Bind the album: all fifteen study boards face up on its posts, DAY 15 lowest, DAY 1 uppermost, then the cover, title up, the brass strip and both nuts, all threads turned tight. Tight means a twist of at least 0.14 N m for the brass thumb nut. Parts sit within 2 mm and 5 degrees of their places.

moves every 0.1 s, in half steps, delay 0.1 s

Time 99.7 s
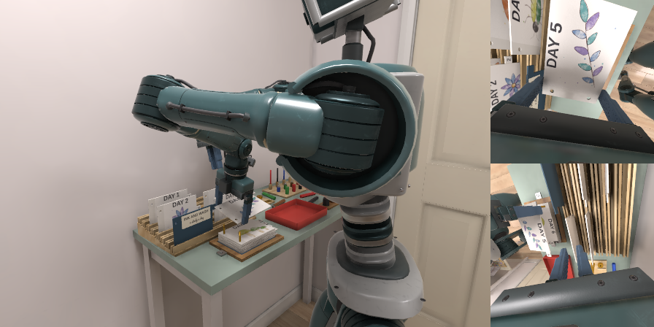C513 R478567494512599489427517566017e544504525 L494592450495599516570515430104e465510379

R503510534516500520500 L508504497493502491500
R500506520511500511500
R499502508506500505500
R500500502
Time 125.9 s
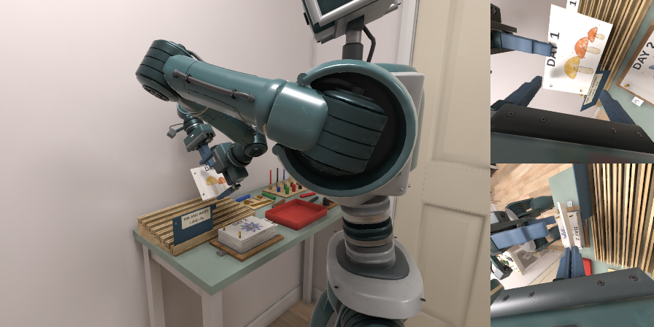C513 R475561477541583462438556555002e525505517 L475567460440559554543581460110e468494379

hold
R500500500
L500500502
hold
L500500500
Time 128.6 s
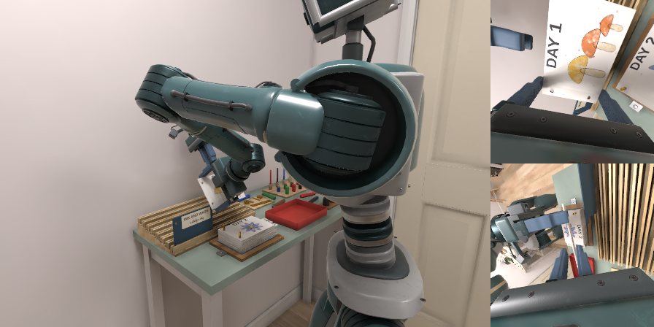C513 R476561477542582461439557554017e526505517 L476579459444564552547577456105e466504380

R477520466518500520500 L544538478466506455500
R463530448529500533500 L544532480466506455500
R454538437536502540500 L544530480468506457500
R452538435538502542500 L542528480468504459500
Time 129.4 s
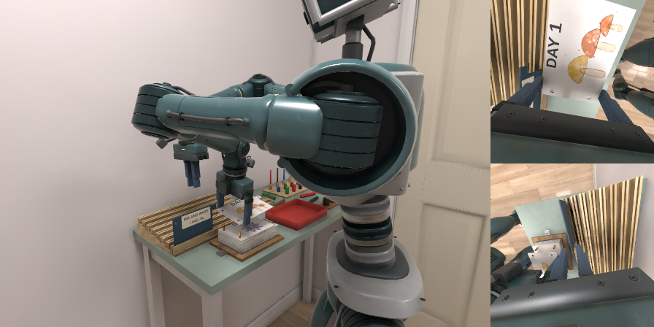C513 R461573457502600498426503567017e514498507 L494592450498599514570511429105e464512378

L502502498498500498500
R500500500
L500500500
hold
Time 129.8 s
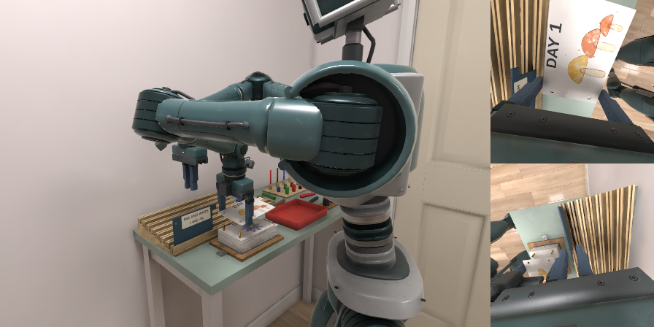C513 R461573456499600500426500567017e514497506 L495593449500599512570508429105e464513378

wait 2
L498508500498502500500
L496518498498502498500
L498522496498502498500
L498524496
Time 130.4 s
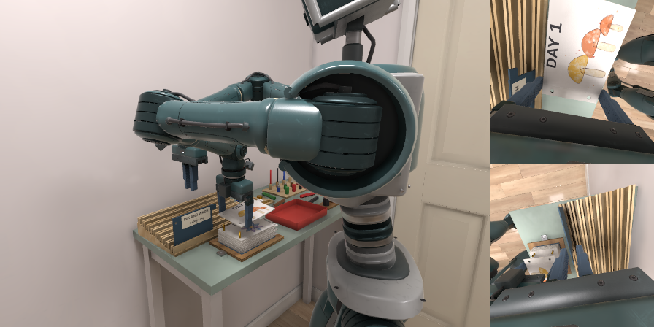C513 R461573456499600500426500567017e514497506 L495595449501599511569507428105e464514378

L500522498
L500520500
L500516500
L500516500
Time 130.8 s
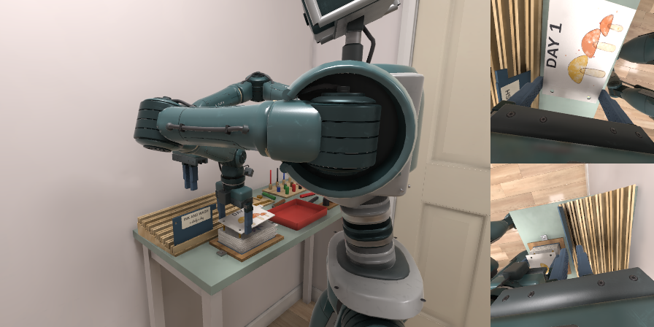C513 R461573456499600500426500567017e514497506 L494600449501599511569507428105e465518379

L500514498e503502506
L500512498
L500512498495500493500
L500512498487500489500
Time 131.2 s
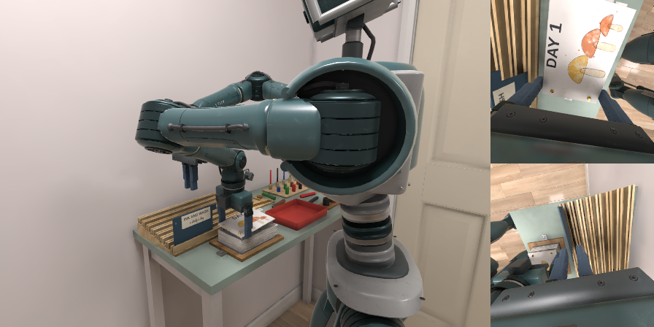C513 R461573456499600500426500567017e514497506 L494602449501599511569507428105e465518379

L500508500484500499500
L500504500485500511510
L500500500491500509500
hold
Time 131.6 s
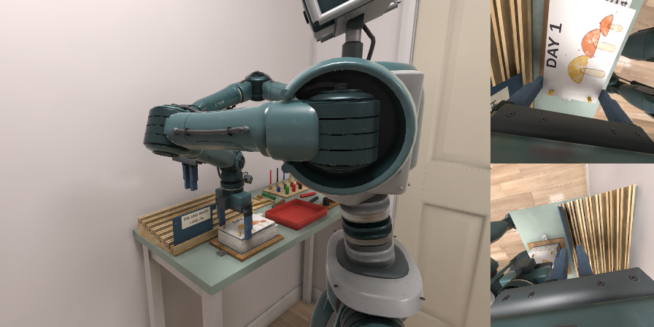C513 R461573456500600500426500567017e514497506 L495604449501600500569499428110e468520384

L498500500
hold
hold
L500496500
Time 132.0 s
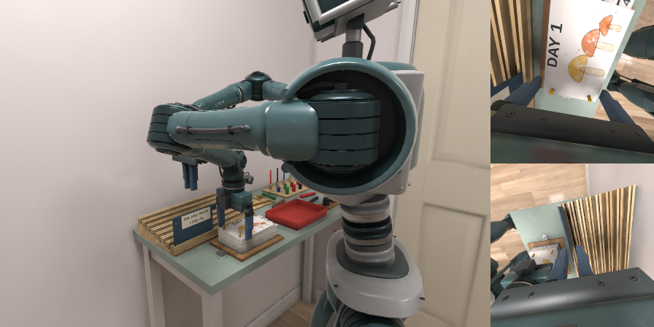C513 R461573456499600500426500567017e514497506 L494604449500600499569499428110e468520384

L498478496
R500504500 L495458489502500502500
R508528497 L485444468509500509500
R515556491502502498500 L477440450515498515500e471434441
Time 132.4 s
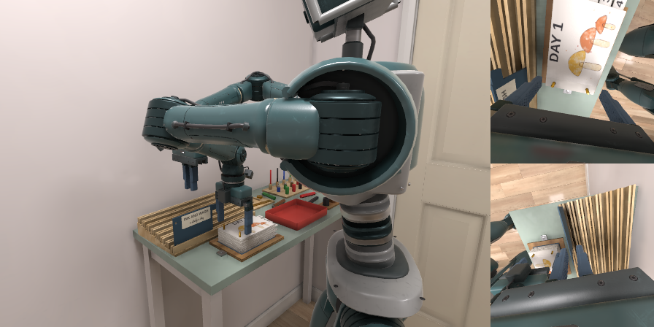C513 R462575456499600500426500567017e514498506 L493596445497600502569504428110e465514380

R515568489 L473446441517498516500
R511566493 L473458443515500513500
R506552497 L480472458511500511500
R502538500500500500483 L488484475507500507500
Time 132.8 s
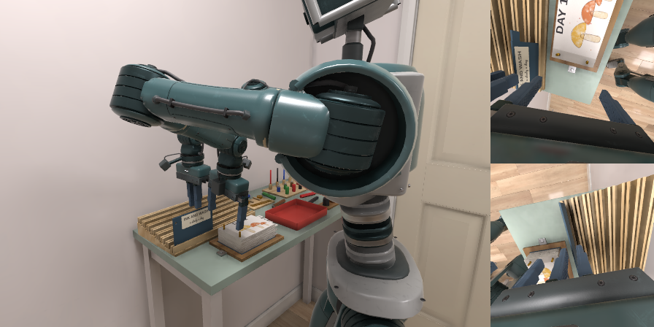C513 R464589454501600501426500568017e511505505 L487587434487598514568519430110e460503366

R500520502 L495492489
hold
hold
hold
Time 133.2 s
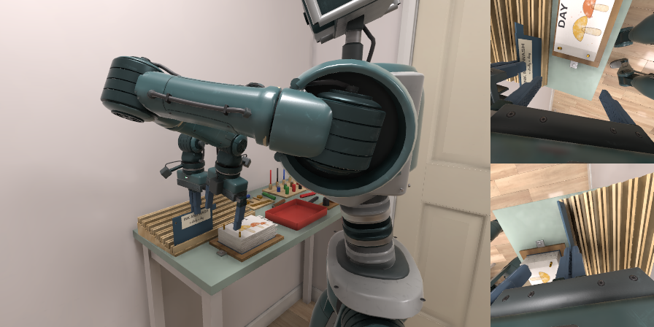C513 R464592454501600501426500568002e510506505 L486586432486598515568521430110e460502364

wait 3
R500496500
R500478500
R500458500 L500498502502500502500
R502440502498500498500 L495488516509498511500
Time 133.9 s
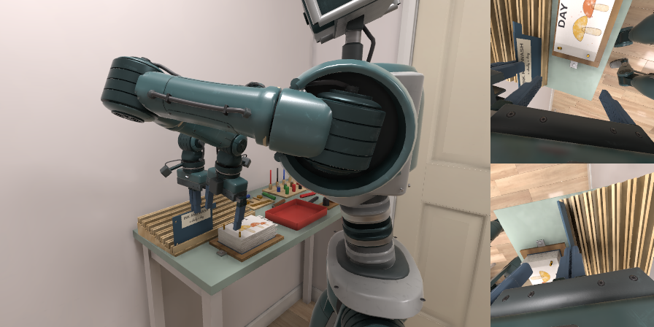C513 R464588454500600500426500568002e511504506 L486586432486598515568521430110e460502364

R507428511493500493500 L487478531516498520500
R519430532482500480500 L479466548523498528500
R531440555471500467500 L476454560533496535500e517472530
R534448563465498463500 L474446568537496538500
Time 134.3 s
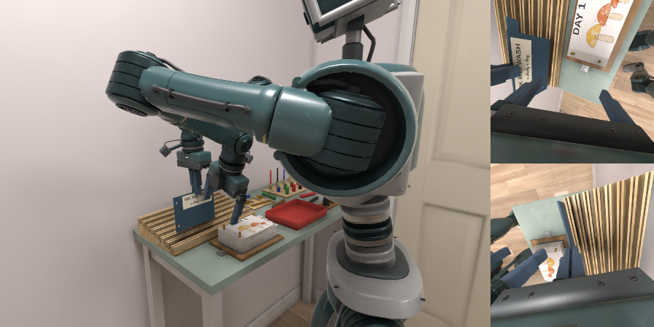C513 R466575458507600494427509567002e516500510 L484581438472593526565538434110e461499367

R534454563465498463500 L474446568536496540500
R531460557469500465500 L474450562535496537500
R528464549475500470500 L477458556531496533500
R519472536482498480500 L478476542522498522500
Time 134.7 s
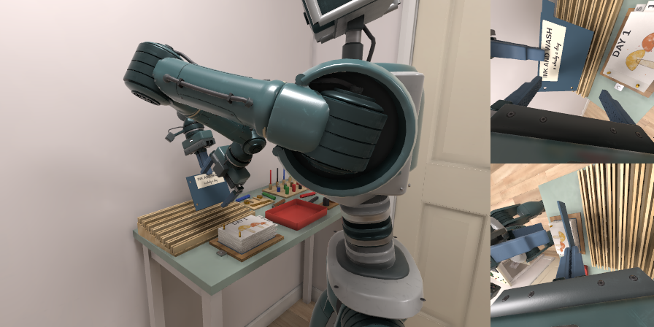C513 R474564473535588467435548559002e525505517 L477569455445568549549573453110e466496377

R512484521489498487500 L483492529511500513500
R505494509495500493500 L489500515505500507500
R500498502
hold
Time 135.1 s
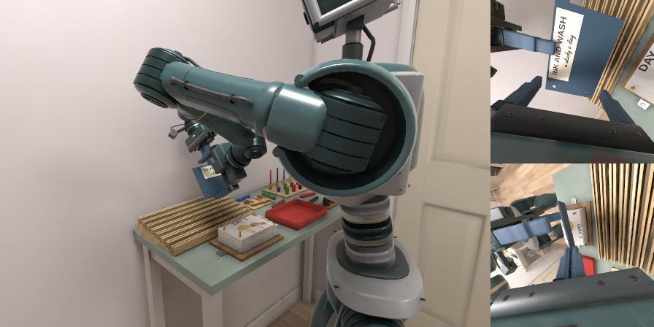C513 R476561477543582461439558554002e525505517 L475567460439558554543581460110e467497379

R500500500
hold
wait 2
L487506505498502500500
L477512510496502498500
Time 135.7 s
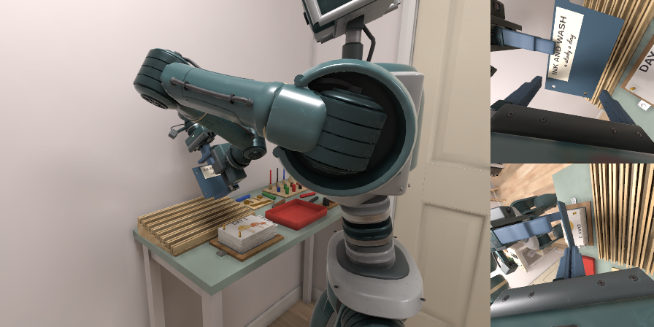C513 R476561477543582461439558554002e525505517 L475567460439558554543581460110e467497379

L479514510
L487512509500500500488
L495508506e503502506
Re498492498
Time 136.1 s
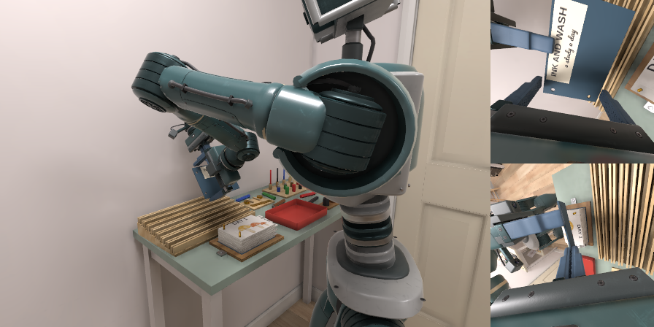C513 R476561477542582461439558554002e525506517 L470570462440560554543580459105e467499379

hold
hold
L500500500498500500491
R500500500500500500515
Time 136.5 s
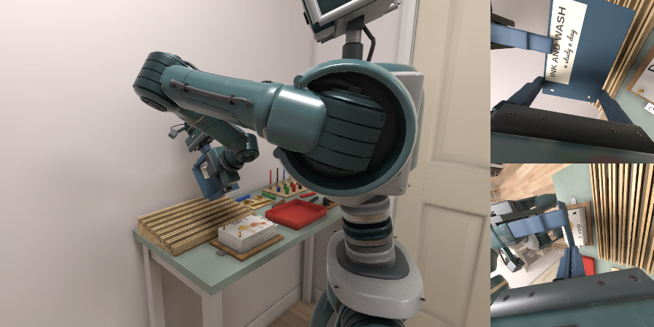C513 R476561477542582461439558555002e525504517 L470570462440559554543580459105e467498379

hold
L500500500500500500500
hold
L502504498
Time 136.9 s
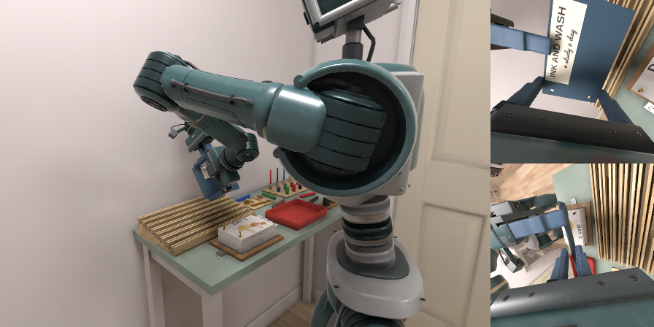C513 R476561477542582461439558555017e525504517 L470570463440560554543580458104e467498379

L513524489
L526544478496500496500
L537552473486502483500
R502502502502498502540 L547552474475504468500
